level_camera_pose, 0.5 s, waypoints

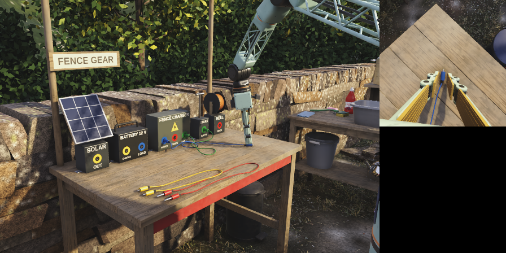R 298 472 1612, 17 98 -3, -12 -1 -99, 28. Base. Camera 514, 0 25 97, 100 -1 0
R574618653517598497488499401028 B500500500

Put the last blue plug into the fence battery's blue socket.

R574622653517598498488500401028
